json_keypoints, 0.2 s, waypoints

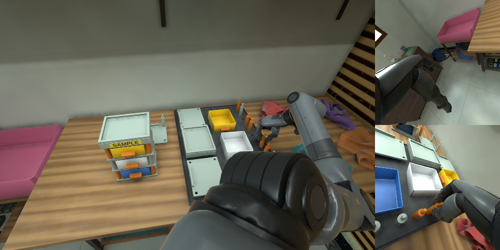R 69 -723 75, 0 0 -100, 99 -12 0, 8, tips 17 35 122, 25 60 124, 6 58 124, -13 40 60. L 427 269 244, 0 0 -100, -100 0 0, 96, tips 17 13 122, 29 -106 123, 6 -107 125, -18 -107 121. Base. Head -61 42. Camera 91 -73 654, 36 -65 -67, -87 -49 0
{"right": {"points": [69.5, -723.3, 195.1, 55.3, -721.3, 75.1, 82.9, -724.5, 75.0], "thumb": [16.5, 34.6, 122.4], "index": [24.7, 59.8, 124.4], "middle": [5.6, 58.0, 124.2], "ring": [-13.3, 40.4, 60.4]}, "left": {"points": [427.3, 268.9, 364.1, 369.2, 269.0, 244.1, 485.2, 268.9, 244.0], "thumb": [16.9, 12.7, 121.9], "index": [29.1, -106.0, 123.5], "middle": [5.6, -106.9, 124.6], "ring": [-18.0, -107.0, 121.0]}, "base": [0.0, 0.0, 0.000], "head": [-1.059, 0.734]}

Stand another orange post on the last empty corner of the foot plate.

{"right": {"points": [69.5, -723.3, 196.9, 59.2, -721.8, 76.9, 79.1, -724.2, 76.8], "thumb": [20.5, 59.6, 111.4], "index": [23.6, 43.7, 118.4], "middle": [5.6, 44.1, 117.2], "ring": [-13.3, 41.4, 57.4]}, "base": [-0.3, 0.0, 0.000]}
